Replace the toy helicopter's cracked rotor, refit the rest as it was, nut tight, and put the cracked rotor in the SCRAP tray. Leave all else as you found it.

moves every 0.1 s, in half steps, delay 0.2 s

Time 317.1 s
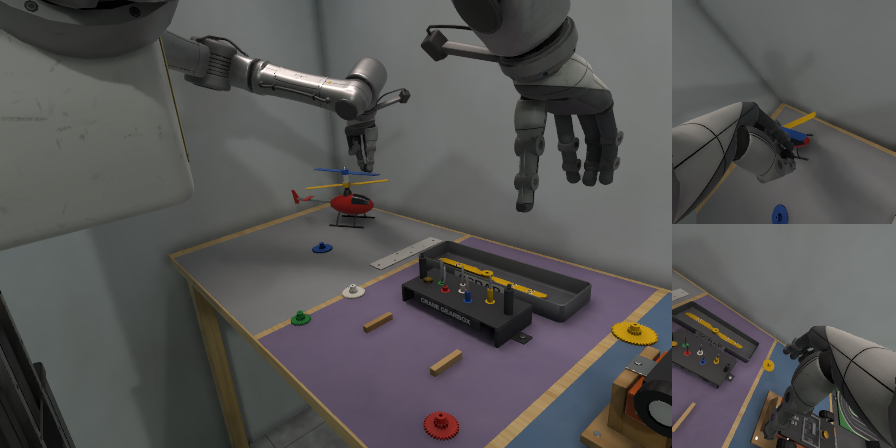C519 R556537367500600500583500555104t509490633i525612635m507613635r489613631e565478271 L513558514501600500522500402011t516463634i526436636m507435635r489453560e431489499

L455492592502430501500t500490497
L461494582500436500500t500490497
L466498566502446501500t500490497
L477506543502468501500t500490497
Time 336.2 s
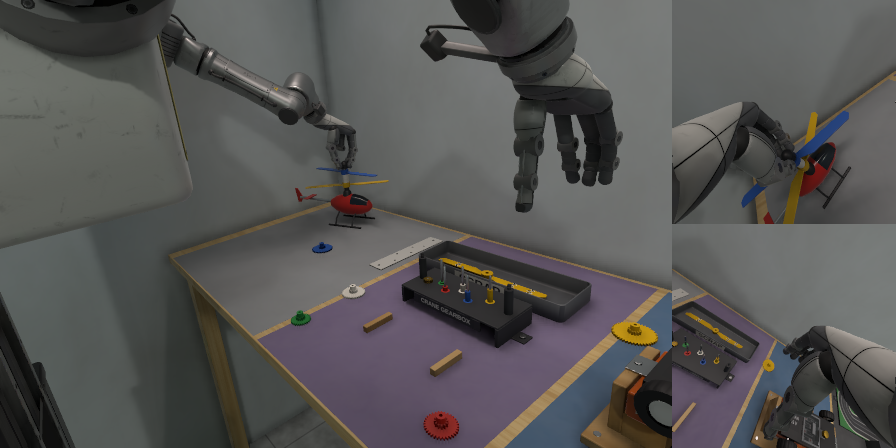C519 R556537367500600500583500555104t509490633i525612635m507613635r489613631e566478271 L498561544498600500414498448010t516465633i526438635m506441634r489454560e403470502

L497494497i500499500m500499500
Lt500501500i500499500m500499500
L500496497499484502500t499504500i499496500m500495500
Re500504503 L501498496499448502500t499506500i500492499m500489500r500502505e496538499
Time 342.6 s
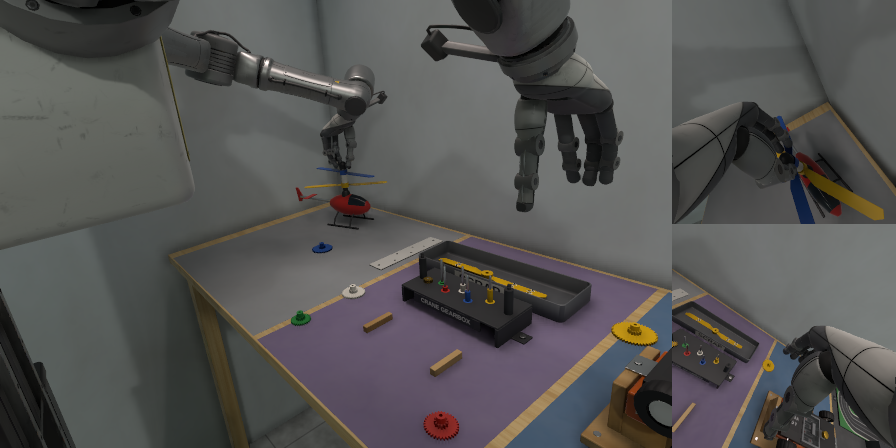C519 R556537367500600500583500555104t509490633i525612635m507613635r489613631e565478271 L498561545501600500575499433025t515470634i526429636m507429635r489457571e434487499

hold
hold
L498498496
Lt500499500i500502500m500502500
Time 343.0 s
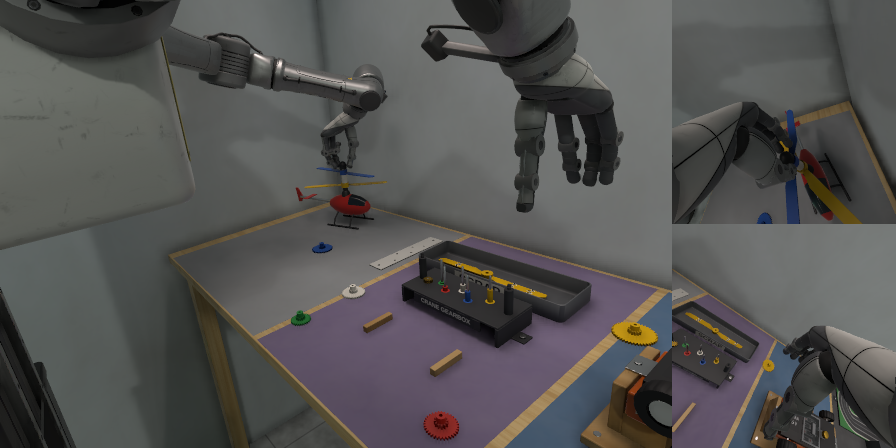C519 R556537367500600500583500555104t509490633i525612635m507613635r489613631e565478271 L497561544500600500585500448025t515470634i526429636m507429635r489457571e439488497

L498498496t501496500i500506500m500505500
Lm500505500
Lt501496500i500506500m500505500
L497498497t501497501i500506500m500505500
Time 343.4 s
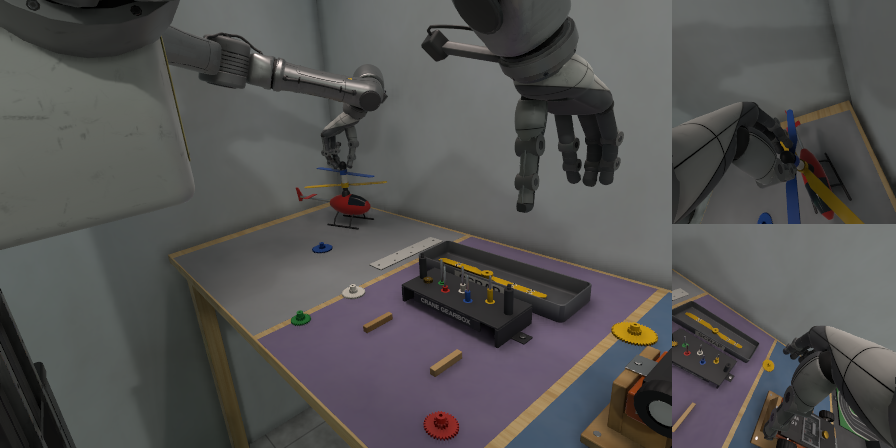C519 R556537367500600500583500555104t509490633i525612635m507613635r489613631e565478271 L498561544500600500585500447022t515469634i526431636m507431636r489457571e439488497

Lt500501500i500506500m500503500
Lt500499499i500503499
Lt501492497i499503498m500504498r500500499
Lt502485496i499505498m500506497r500500497
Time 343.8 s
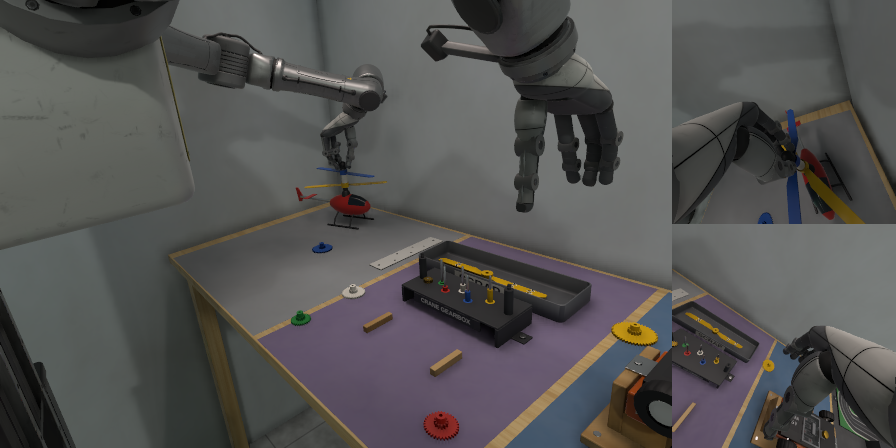C519 R556537367500600500583500555104t509490633i525612635m507613635r489613631e565478271 L497561544500600500585500447014t516467635i526438636m507436636r489457571e438488497

Lt501486496
Lt501487497r500500497
L498502499t501488497i498506498r500500497
L498506499500508500500t501488497r500500497
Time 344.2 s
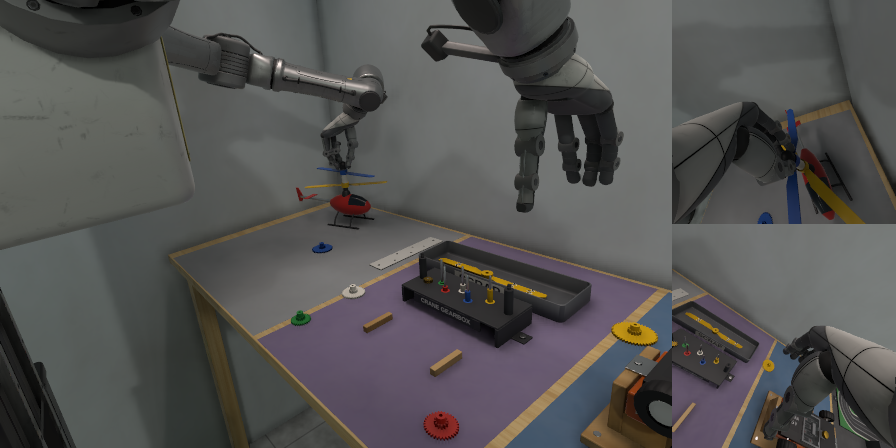C519 R556537367500600500583500555104t509490633i525612635m507613635r489613631e565478271 L497561544500600500585500447011t516465634i526439636m507437635r489457569e439488497

L498504499500546500500t501487497r500500497e468490510
L498504499498586499500t501486496i499507497m499507497r500499497
L496504499498606499500t501484495i498508497r500499497
L494504498498612499500t501484495e405470517
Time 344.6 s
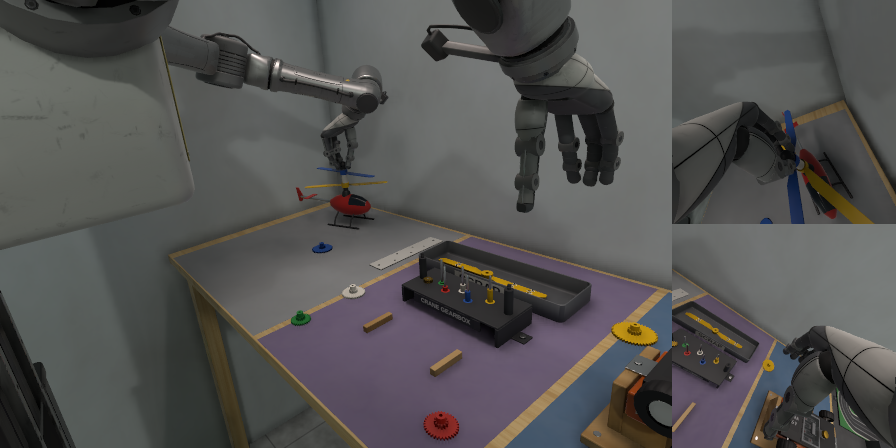C519 R556537367500600500583500555104t509490633i525612635m507613635r489613631e565478271 L498561544500600501577501436011t516465634i526439636m507437635r489457565e435487498

L494504498498614499500t501484494m500507497r500499498
L497504497498612499500t501484494
L497504497498612499500t501484495r500499499e423470501
L497504497498612499500t501484495r500498499
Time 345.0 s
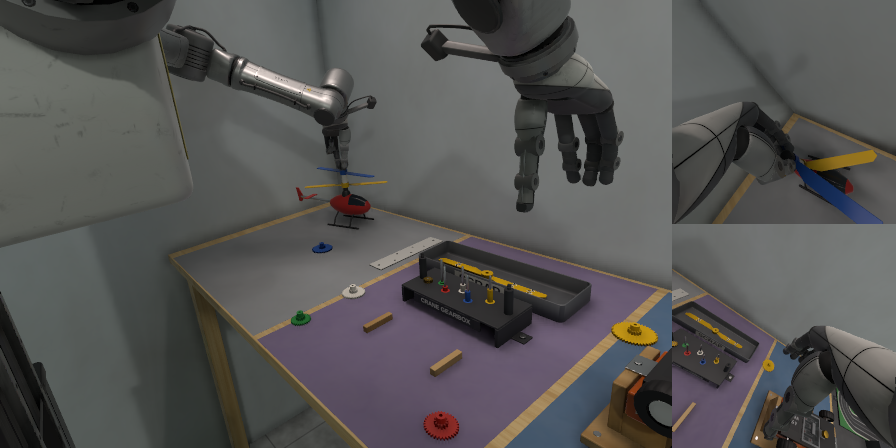C519 R556537367500600500583500555104t509490633i525612635m507613635r489613631e565478271 L498561544500600500507500400010t516464634i525439635m506437635r489455562e415481502

L495504496498608499500t501484495
Re500502503 L495504496498602499500t501486496i499507498m500506498e490458499
L496500499500568497500t500494499i500503499m500503499r500501500
L497498500500528497500t500501500i499500500m500501500
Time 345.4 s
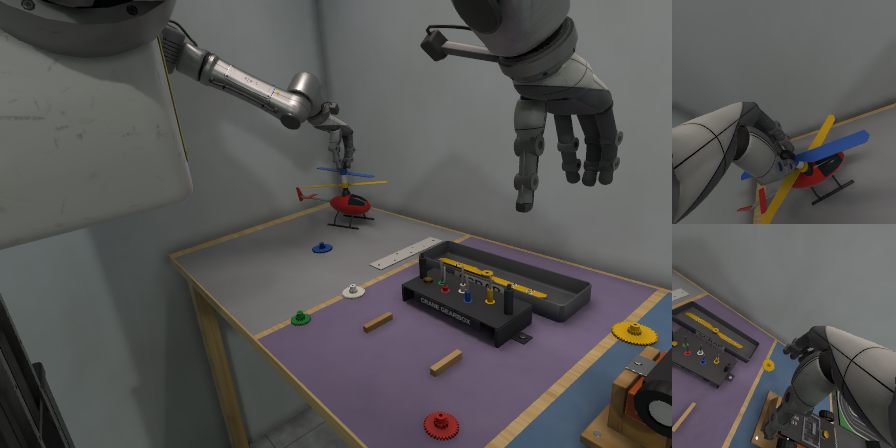C519 R556537367500600500583500555104t509490633i525612635m507613635r489613631e565478271 L498562544499600500432499426010t516464634i525439635m507437635r489453560e402474502

L497496500i499499500m500499500
L497494500t500500499
Lt500500499i500499500m500498500
L498496496500498500500t500501500i500498500m500497500
